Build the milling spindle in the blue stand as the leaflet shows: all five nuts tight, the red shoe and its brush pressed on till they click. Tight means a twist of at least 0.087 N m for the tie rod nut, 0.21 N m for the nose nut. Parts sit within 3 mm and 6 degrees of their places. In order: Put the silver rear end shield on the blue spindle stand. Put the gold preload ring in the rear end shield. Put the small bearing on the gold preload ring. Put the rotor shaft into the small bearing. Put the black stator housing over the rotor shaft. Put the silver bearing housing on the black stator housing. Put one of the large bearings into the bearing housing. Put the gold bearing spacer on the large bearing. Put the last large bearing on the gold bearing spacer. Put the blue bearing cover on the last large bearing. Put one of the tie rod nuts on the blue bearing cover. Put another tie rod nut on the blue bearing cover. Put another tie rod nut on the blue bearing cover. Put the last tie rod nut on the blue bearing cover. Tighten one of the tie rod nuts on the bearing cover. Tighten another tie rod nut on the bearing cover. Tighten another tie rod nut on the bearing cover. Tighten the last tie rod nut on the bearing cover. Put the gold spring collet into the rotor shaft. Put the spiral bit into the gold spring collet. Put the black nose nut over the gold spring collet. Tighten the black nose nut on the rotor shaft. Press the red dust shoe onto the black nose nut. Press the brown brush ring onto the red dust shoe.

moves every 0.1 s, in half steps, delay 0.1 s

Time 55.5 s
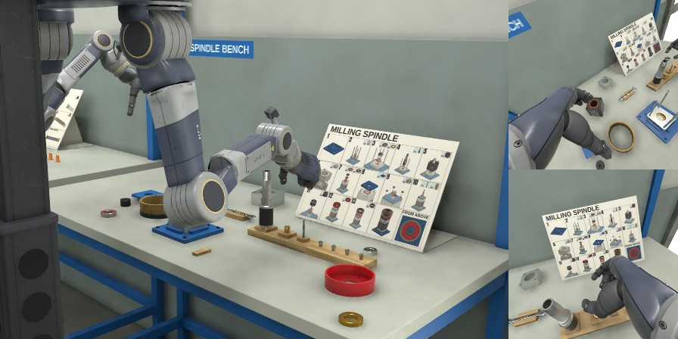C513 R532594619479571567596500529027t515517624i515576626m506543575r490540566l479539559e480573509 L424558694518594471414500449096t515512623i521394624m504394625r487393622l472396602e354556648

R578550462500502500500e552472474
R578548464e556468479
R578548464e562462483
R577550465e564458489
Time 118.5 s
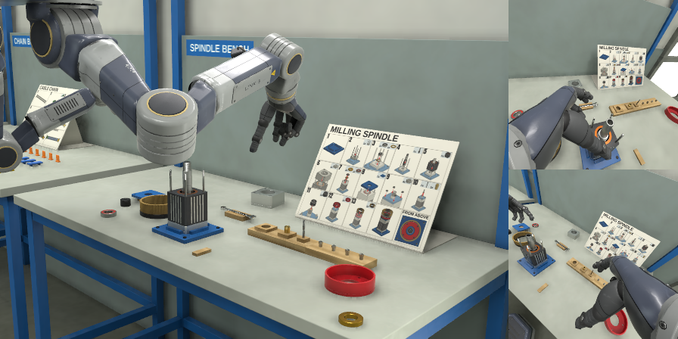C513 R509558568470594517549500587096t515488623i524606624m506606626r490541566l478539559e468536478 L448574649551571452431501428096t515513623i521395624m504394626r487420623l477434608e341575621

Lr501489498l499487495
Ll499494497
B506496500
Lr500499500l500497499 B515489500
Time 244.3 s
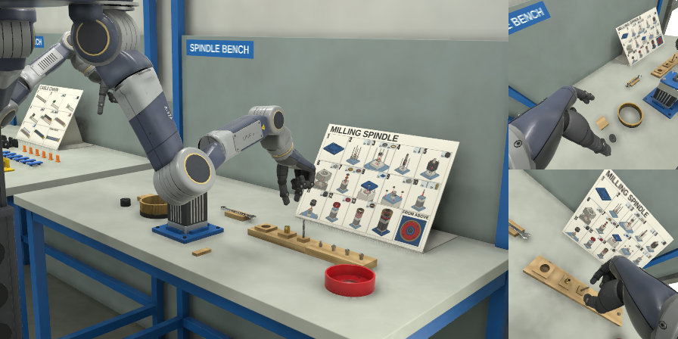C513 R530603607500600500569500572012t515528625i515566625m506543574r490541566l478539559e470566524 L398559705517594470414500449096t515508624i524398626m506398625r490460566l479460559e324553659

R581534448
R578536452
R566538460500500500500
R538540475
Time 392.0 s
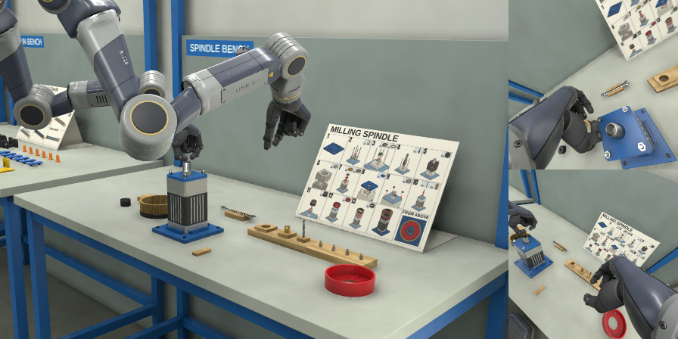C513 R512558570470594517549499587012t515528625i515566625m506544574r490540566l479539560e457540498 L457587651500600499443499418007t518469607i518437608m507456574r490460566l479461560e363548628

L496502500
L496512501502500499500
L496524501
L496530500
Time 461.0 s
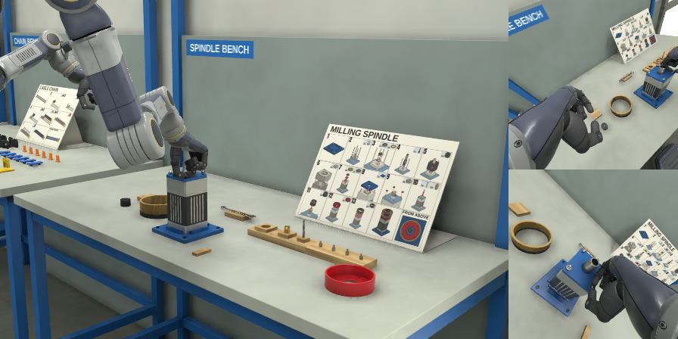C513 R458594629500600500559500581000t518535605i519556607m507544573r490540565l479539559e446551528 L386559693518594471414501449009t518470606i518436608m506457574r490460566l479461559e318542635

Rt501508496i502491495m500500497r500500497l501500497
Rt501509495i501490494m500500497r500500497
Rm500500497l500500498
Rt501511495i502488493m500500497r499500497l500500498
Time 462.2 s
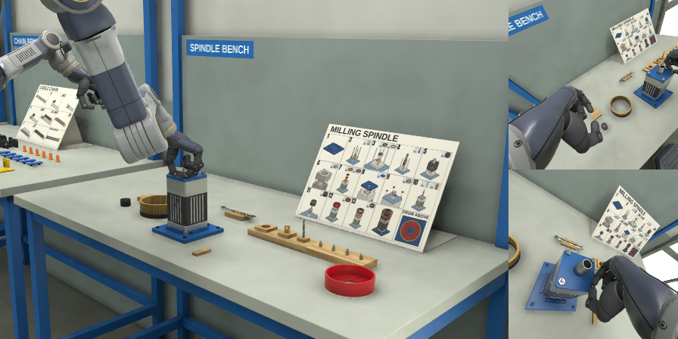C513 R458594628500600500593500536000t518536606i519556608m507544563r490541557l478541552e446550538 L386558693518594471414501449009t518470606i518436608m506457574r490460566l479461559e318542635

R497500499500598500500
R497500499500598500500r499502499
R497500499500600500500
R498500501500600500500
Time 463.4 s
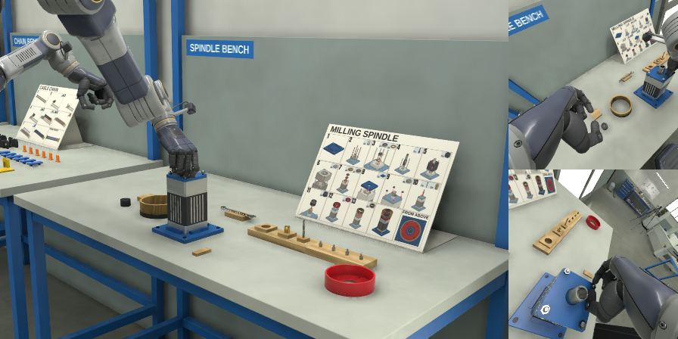C513 R457594629500600500576500435006t517531607i518561608m507545563r490542556l478542551e441539569 L386559693518594471414501449009t518470606i518436608m506457574r490460566l479461559e318542635

R502500495500406500500i500502500m500499505r501498503l500499504
R502500495502398499500m500499506r500499506l500499503
R502500495502396499500t499504500i500496500m500499510r500499509l501498507
R501500497500396500500i500495500l501498506e512528401
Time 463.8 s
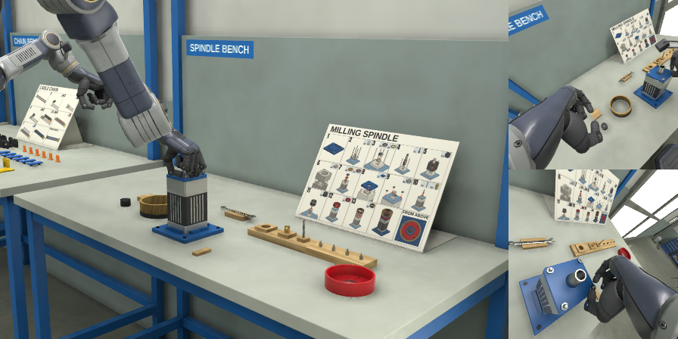C513 R457594628500600500600500494007t518532606i518562608m507544568r490540560l478541554e445545555 L386558693518594471414501449009t518470606i518436608m506457574r490460566l479461559e318542635

R502498499500396500500t500504500
R502498499500396500500i500495500e494518410
R502500499502402499500t500499499i500498499
R501500497502436499500t500503497i501494496m500500498r500500498l500501498
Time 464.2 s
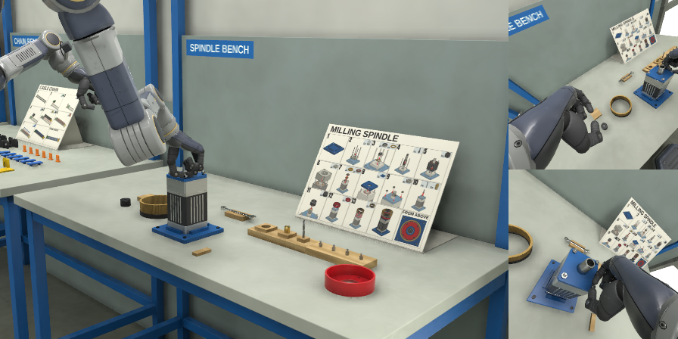C513 R458594629500600500569500573001t518535606i518558608m507543574r490540566l479539560e445551531 L386558693518594471414501449009t518470606i518436608m506457574r490460566l479461559e318542635

R501500497502472499500t501508495i502491494m500500497r500500497l501500497
R500500496500496500500t501510495i502489493m500500497l501500497
R500502496500510500500t501511496i502488494m500500497r500500497l501501497
R499502496501530502500t501511495m500500497r500500497l501500497e504498518
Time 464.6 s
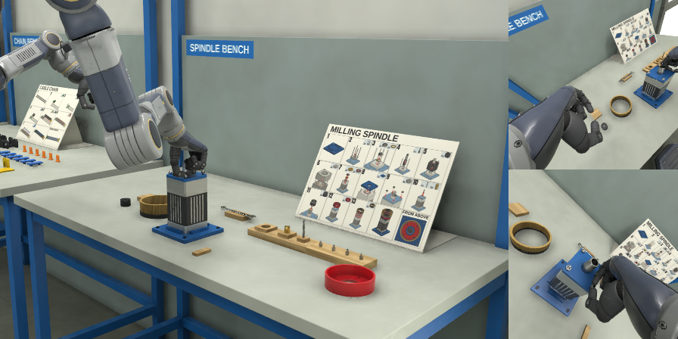C513 R458594629500600500562500579000t518536605i518557608m507543571r490540563l479539556e444551529 L386558693518594471414501449009t518470606i518436608m506457574r490460566l479461559e318542635

R499502496501554502500m500500497l500500498
R499504496498578501500i503488493m500500497r500500497l500500498
R499504496498596501500
R497504497500606500500m500500497r500501497l500501498e508474602
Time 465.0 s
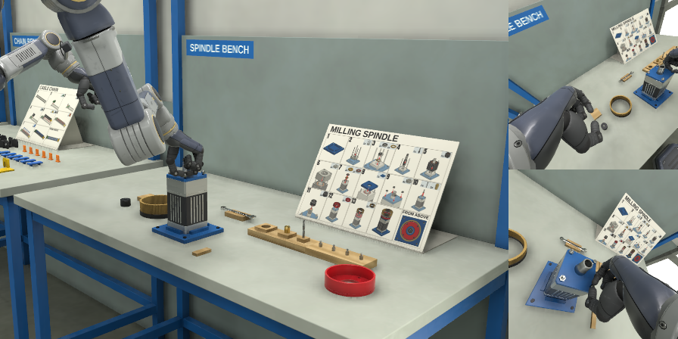C513 R458593628499600500593500536000t518536605i518557608m507544567r490540559l479540554e446550541 L386558693518594471414501449009t518470606i518436608m506457574r490460566l479461559e318542635

R497504499500608500500
R497502499500606500500m500500497r500501498l500501498
R497502499498606501500
R498502501498606501500
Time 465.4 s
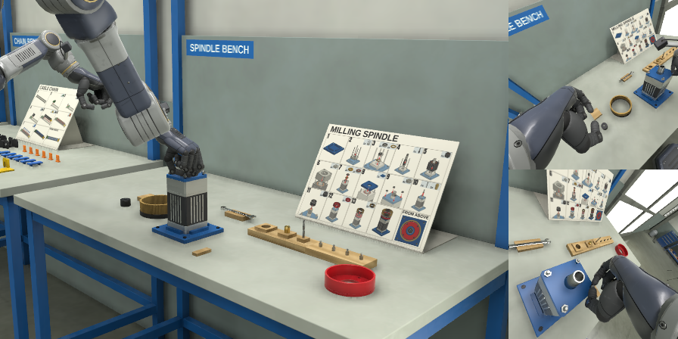C513 R457593628500600500591500459000t518536605i518557608m507544564r490541557l478541552e443543562 L386558693518594471414501449009t518470606i518436608m506457574r490460566l479461559e318542635

R498502501500600500500t500508496i502491494m500501499r500501499l500501500
R497502499500568500500t500503499i500497498m500501500r500501500l500500501
R499502498501530502500t500499500i500501500m500500501r500500501
R501502497501506502500t500497501i500502500r500499501l500499500
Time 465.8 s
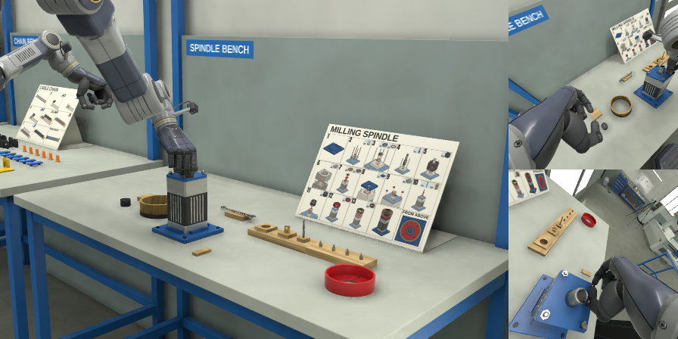C513 R457593629500600500561500421000t518536605i518557608m507544563r490542557l478541552e439536573 L386559693518594471414501449009t518470606i518436608m506457574r490460566l479461559e318542635

R501502497500492500500t501495502i500503500
R499500496500470500500t501496500i500503500e511510483
R500498496500448500500t500498500i499504500m500500502r500500501l501500501
R502498493500422500500m500499505r500500502l500500503
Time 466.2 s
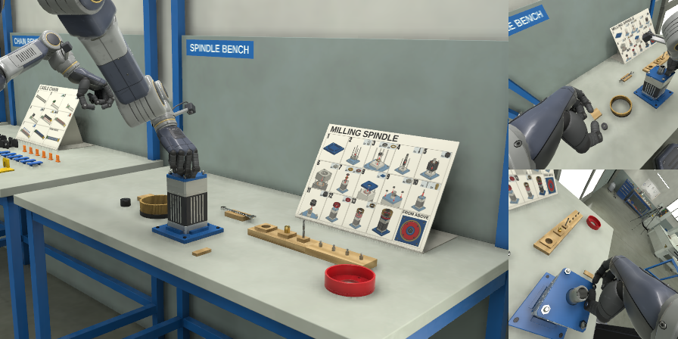C513 R457594629500600500572500431005t519532606i518561608m507544564r490541558l478540552e440537571 L386558693518594471414501449009t518470606i518436608m506457574r490460566l479461559e318542635

R502498495500404500500m500500506r499501504l500499503
R500500496500396500500t499500501m499500506r500500504l501499506
R500500496500394500500t499503501i500495500m499501506r500499506l501499506e521534402
R501500497502392499500t500504501i501495500
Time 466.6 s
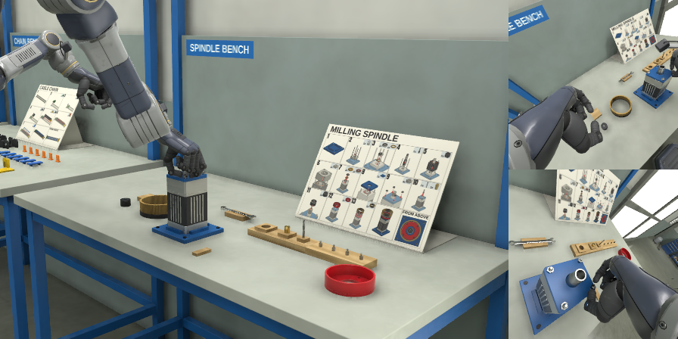C513 R457594628499600500600501496006t518532606i518563608m506543571r490541562l479539557e445546555 L386558693518594471414501449009t518470606i518436608m506457574r490460566l479461559e318542635

R502500499502392499500t500504500i501495500m500500502
R502498499500394500500i501494500e492518409
R502498499502402499500t500497500i500499500
R501498497502438499500t500501498i501495497m500500499r500500499l500500499
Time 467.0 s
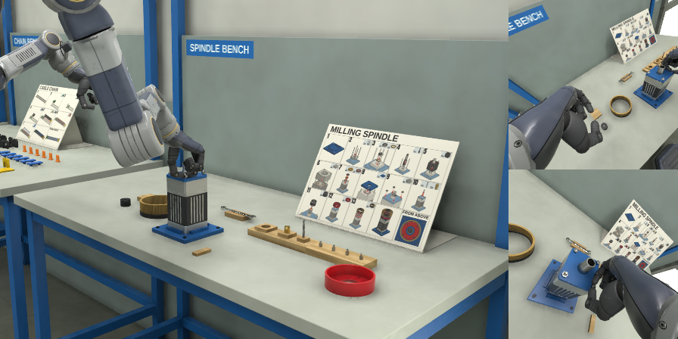C513 R458594629500600499573501569000t518535607i519558609m506543574r490540566l479539560e445551534 L386558693518594471414501449009t518470606i518436608m506457574r490460566l479461559e318542635

R501500497502478499500t501507495i502491493m500500497r500500497l500500497
Rt501511494i502488493l501500497
Rm500500497r500500497
R499502496500508500500t501511495i502488494m500500497r500500497l501501497
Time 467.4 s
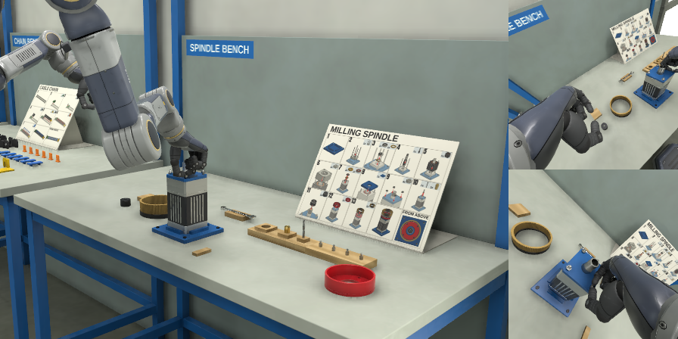C513 R458593629500600501559499581000t518535605i518557608m506543571r490540563l479539557e444552528 L386558693518594471414501449009t518470606i518436608m506457574r490460566l479461559e318542635

R498504494498542501500m500500497e505496526
R498504494499578503500m500500497r500500497
R498504494498596501500i503488493m500500497r500500497l500500498
R498504494500600500500
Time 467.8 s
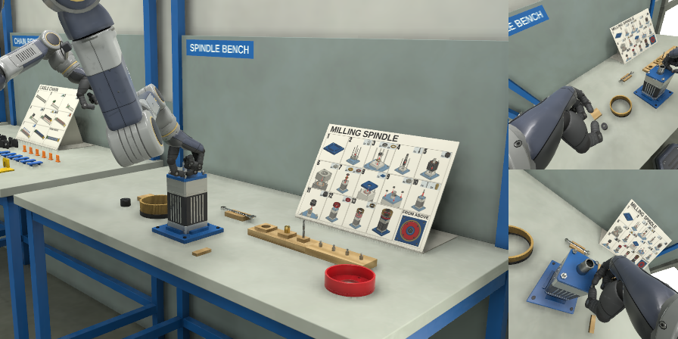C513 R458593629500600500589500545000t518536606i518557608m506544567r491540559l479540554e445550538 L386558693518594471414501449009t518470606i518436608m506457574r490460566l479461559e318542635

R496504495500600500500m500500497r500501498l500500498e506474596
R497504497500598500500
R497504497498598501500
R497504499498600501500m500501498r499501499l500501499
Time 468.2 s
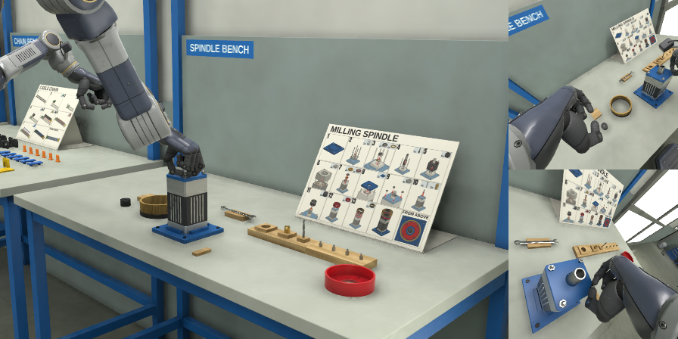C513 R458593628500600501598500482000t518535605i518557608m506544564r491541558l479540553e445546553 L386558693518594471414501449009t518470606i518436608m506457574r490460566l479461559e318542635

R497504499498600501500
R497504499500594500500t500508496i502491495m500501499
R497504499500562500500t500503499i500497499m500500501r501500500l500499500
R499504498501528502500t500499500i500501500m500499501
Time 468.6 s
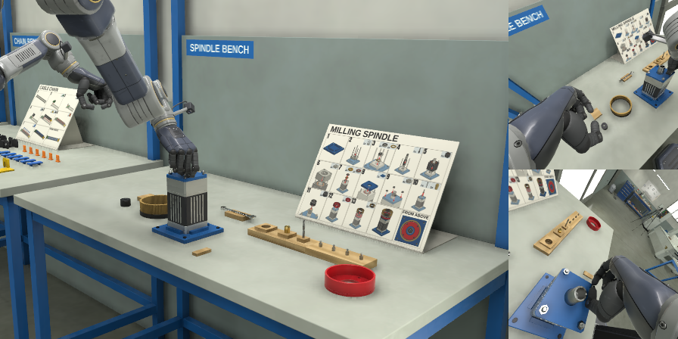C513 R457593629501600500563500422000t518536605i519557608m506545563r490541557l478541552e439536573 L386558693518594471414501449009t518470606i518436608m506457574r490460566l479461559e318542635

R499502498501506502500t501497501i500502500m500499501
R499502496500492500500t501495502i500503500
R499500496500470500500t500496501i499503500
R500498496500448500500t500499500e518522463
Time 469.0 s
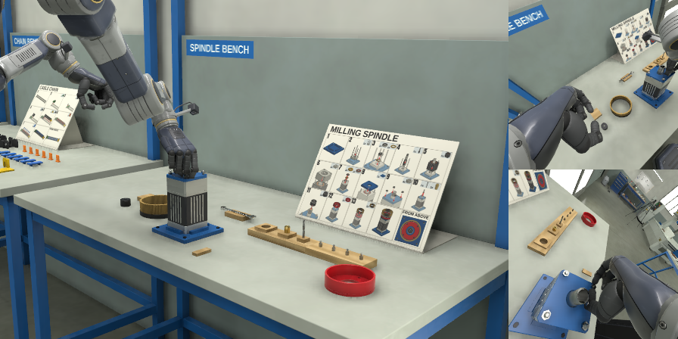C513 R457594629500600500568500427006t518532606i518560608m506544564r491541557l478540552e440538571 L386559693518594471414501449009t518470606i518436608m506457574r490460566l479461559e318542635

R502498495500424500500i500503500m500500505r499500503l500500502
R502498495500404500500i500502500m500500506r499499504l501499505
R502500495500396500500m500500506r499501505l500500504
R502500495500396500500t499504501i500495500m500500506r500499507l501499506e519532403 L501498497
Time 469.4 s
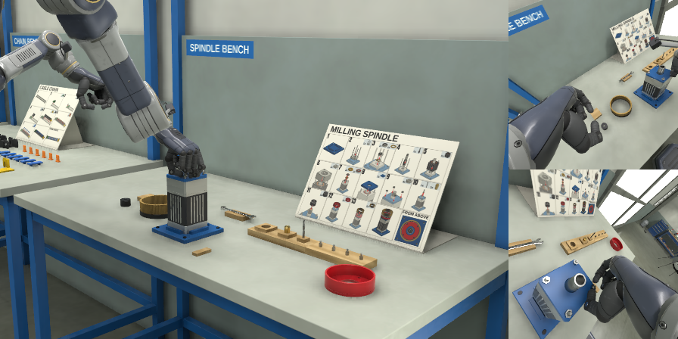C513 R458594628500600500599500485006t518532606i518563608m506543570r490541561l479539556e445546555 L386558693518594471414501449009t518470606i518436608m506457574r490460566l479461559e318542635

R501500497502396499500m500500505l500500504
R502500499502396499500t499504500i500495500
R502498499500396500500t500498500i501495500e490520412
R502498499500402500500t500499498i500497498
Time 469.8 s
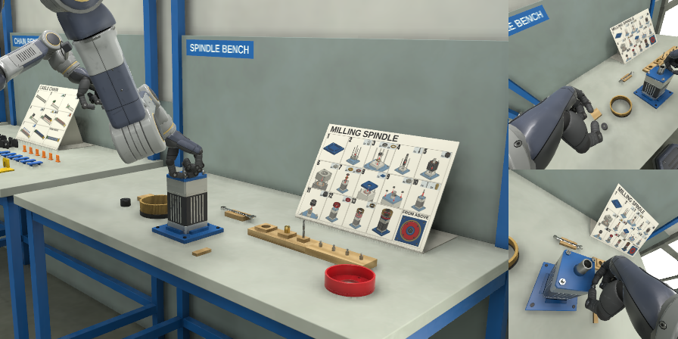C513 R458594629500600499580501559001t517535607i518558609m506543574r490540566l479539560e445551534 L386558693518594471414501449009t518470606i518436608m506457574r490460566l479461559e318541635

R501498497502436499500t501504497i502493496m500500498r500500498l500500498
R499500498502474499500t501510495i502490493m500500497r500500497l501500497
R499502496t501510495i502489493m500500497
R499502496501508502500t501511494i502488493m500500497r500500497l501501497
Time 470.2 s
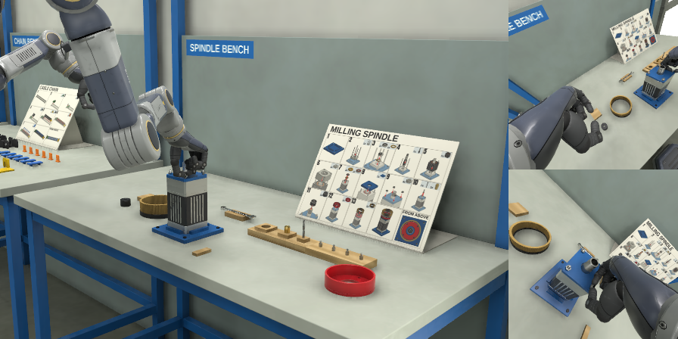C513 R458594629500600500559500580000t517535605i518557608m506543572r490540564l479539557e443552529 L387558693518594471414501449009t518470606i518436608m506457574r490460566l479461559e318541635

R499502496501532502500m500500497r500500497
R498504494500554500500m500500497l500500498e509494535
R496504495498578501500t503511495m500500497r500500497l500500498
R497504497498596501500
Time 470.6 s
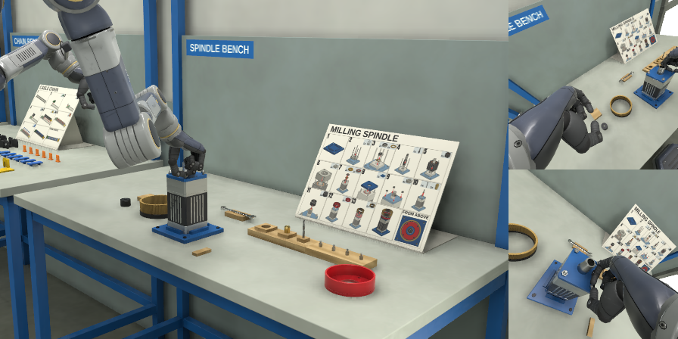C513 R458594629500600501580500560000t515536605i522556608m506543568r490540561l479540555e444552532 L386558693518594471414501449009t518470606i518436608m506457574r490460566l479461559e318541635

R497504497500604500500m500500497r500501497l500501498
R497502497500606500500
R497502499498608501500m500500497l500501498
R498502501498608501500t505510495i499488493m500501498r499501498e484456604
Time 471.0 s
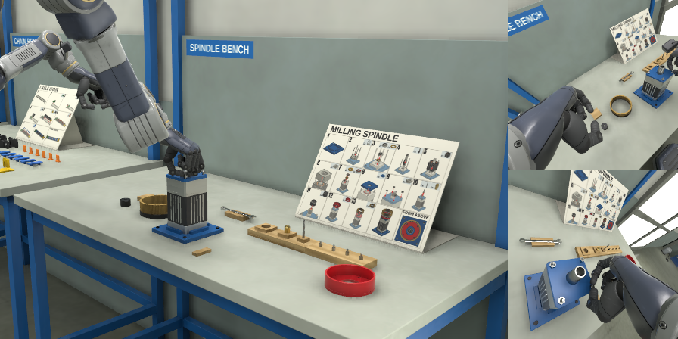C513 R457594628500600501599500488000t516536605i522556608m506544565r491541558l479541553e445547551 L386558693518594471414501449009t518470606i518436608m506457574r490460566l479461559e318541635

R498502501500606500500
R497502499500600500500t504508496i500490494r500501499
R497502499498566501500t501503499i502496498r500500501
R497502499501530502500t499500500i502500500m500499501r501499501l500500501
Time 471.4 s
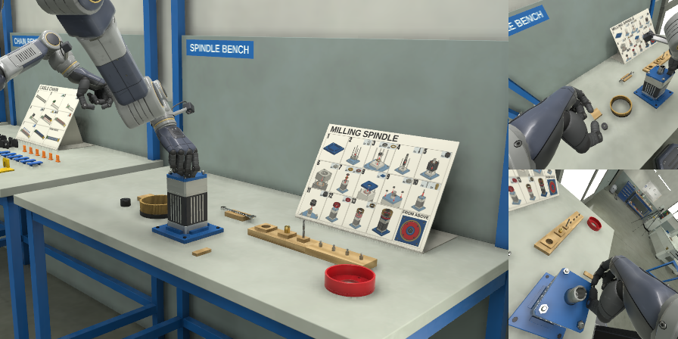C513 R457594628501600500563499422000t516536605i522556608m506544564r490542557l478541552e440536573 L386558693518594471414501449009t518470606i518436608m506457574r490460566l479461559e318542635

R500502500501506502500t499498500i500502500
R499502498500492500500t500496501i501504500
R499500496500470500500t500495502i501504500
R500498496500448500500t500498500i500504500
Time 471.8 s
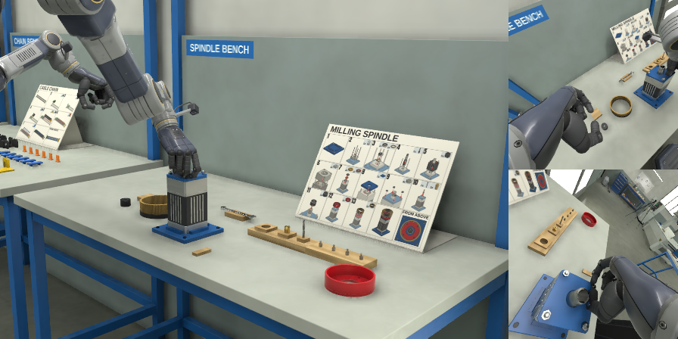C513 R457594629500600500568500427004t516533605i522560608m507543564r491541558l478541552e440538571 L386559693518594471414500449009t518470606i518436608m506457574r490460566l479461559e318542635

R502498495500422500500t501500500i499503500m500500504r500499502l501499502
R502498495500404500500t502500500i498502500m500500506r499501505l500499504e530536420
R502498495500396500500i497501500m500500506r499501505
R502500495500394500500t501503501i497496500m500500506r499500506l500499505
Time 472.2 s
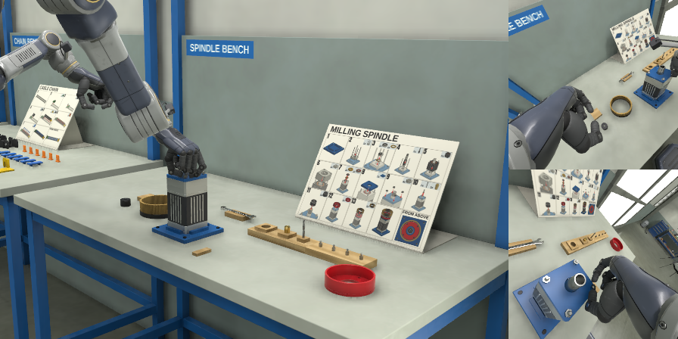C513 R458594629500600500599500485006t517532606i520563608m507543570r490541562l478540556e445545555 L386558693518594471414501449009t518470606i518436608m506457574r490460566l479461559e318542635

R501500497500392500500t500504501i498495500
R502500499502394499500i499495500l501499503e497526401
R502498499502396499500t500503500i500495500r500500501
R502498499502402499500t500499499i500499499
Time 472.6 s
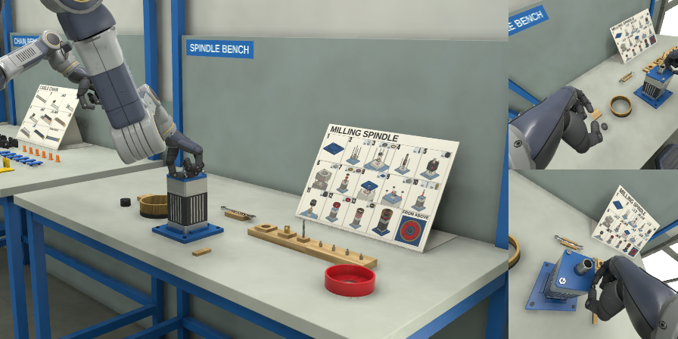C513 R458594629500600499579500561001t517535607i518558609m507543574r490540566l479539560e444551534 L386558693518594471414501449009t518470606i518436608m506457574r490460566l479461559e318542635

R501498497502436499500t501503497i501494496m500500499r500500499l500500498
R501500497t501508495i502490494m500500497r500500497
Rt501510494i502489493l501500497
Ri502489494m500500497r500500497l501501497
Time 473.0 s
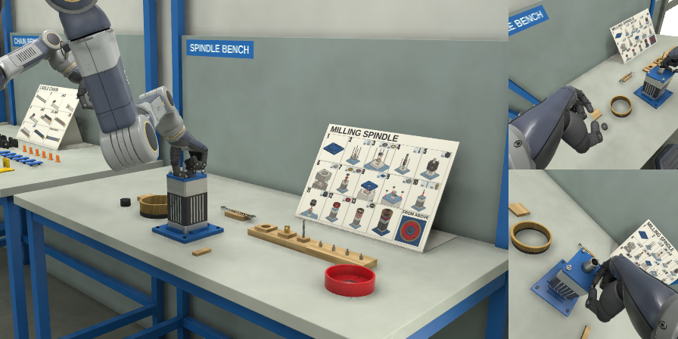C513 R458593629500600500559500581000t518536605i518557607m507543571r490540563l479539558e443552529 L386558693518594471414501449009t518470606i518436608m506457574r490460566l479461559e318542635

R499502496500504500500t501511495i502488494m500500497r500500497
R499504496498536501500m500500497l501500498e506496521
R498506494499576503500m500500497r500500497l500500498
R496506495500596500500
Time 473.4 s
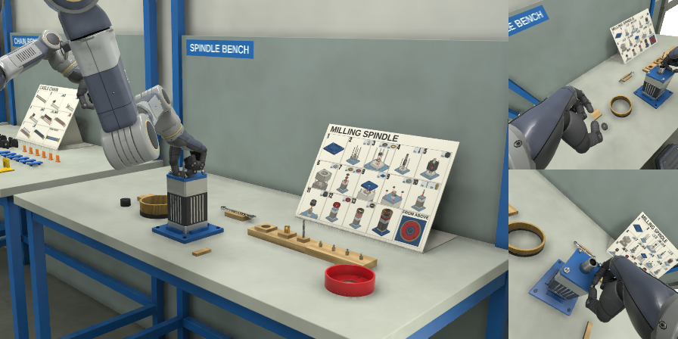C513 R458593629500600500579500562000t518536606i518557608m507543568r490540560l479539555e443551533 L386558693518594471414501449009t518470606i518436608m506457574r490460566l479461559e318541635

R496506495500600500500i502488493m500500497r500501497l500500498e517478590
R497506497500600500500
R497506497498600501500m500500497r500501498l500501498
R497506499498598501500
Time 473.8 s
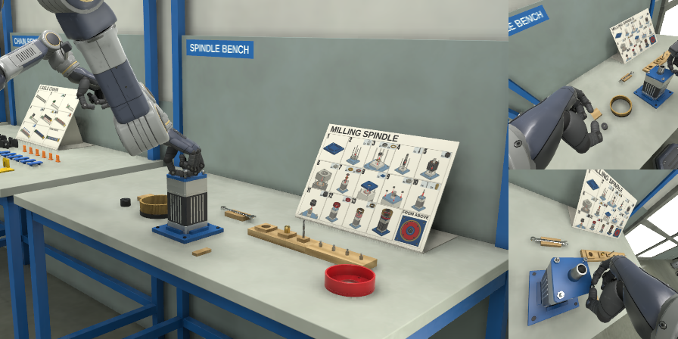C513 R458593628500600501600500502000t517536605i520557608m507543565r490541558l479540553e445548547 L386558693518594471414501449009t518470606i518436608m506457574r490460566l479461559e318541635

R497504499498598501500
R497504499500600500500t504511494m500502499r500501499l500501499
R497504499501596502500t504509496i500490495m500501499
R497504499501566502500t502503498i500496498m500501500
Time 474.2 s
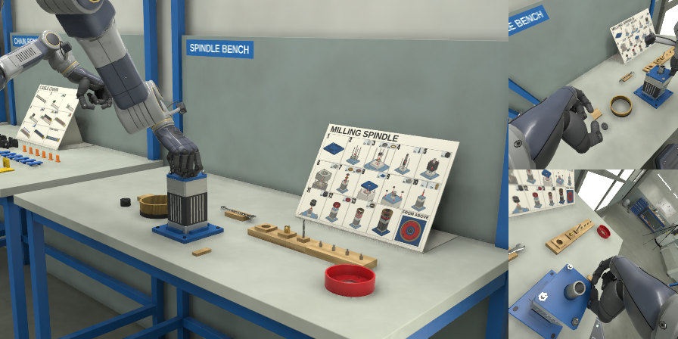C513 R457594629500600501570500429000t515536605i520557607m507545563r490542556l478541551e440538570 L386558693518594471414501449009t518470606i518436608m506457574r490460566l479461559e318541635

R497504499498530501500t500499500i500501500m500499501r500499501l500499501
Rt500498500i501502500
R499500496500494500500t500496502i501503500
R499498496500472500500i500503500
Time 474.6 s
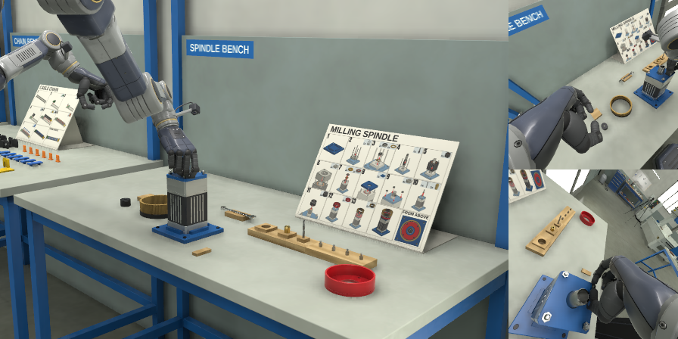C513 R457594629500600500562500422003t515534605i520559607m507544564r490541557l478540552e439536573 L386558693518594471414501449009t518470606i518436608m506457574r490460566l479461559e318542635

R500498496500450500500t500499500e518522463
R502498495500426500500t501500499i499503500m500499505r500500502l500500502
R502498495500406500500t502500500i498502501m500500506r500501505l501500503
R502500495500398500500m500500506r500500505l501499503
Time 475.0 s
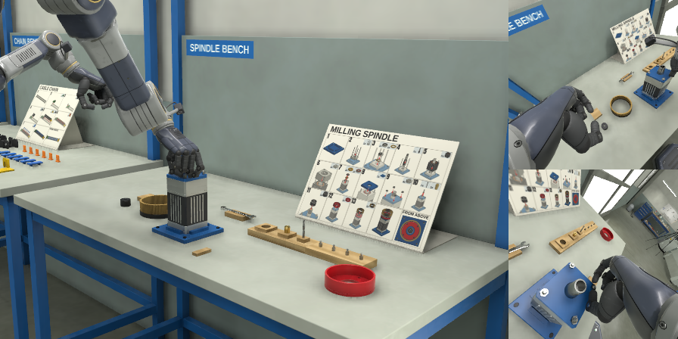C513 R457594629500600500593500464006t516532606i519562607m507543568r490541559l478540554e443543561 L386558693518594471414501449009t518470606i518436608m506457574r490460566l479461559e318542635

R502500495500396500500t502503501i499497501m499501507r500500507l501499506e519536403
R501500497502396499500t501505500i500495500
R499500498503396501500i500494500
R501498497500396500500t500498500i500494500m500500501e490520410
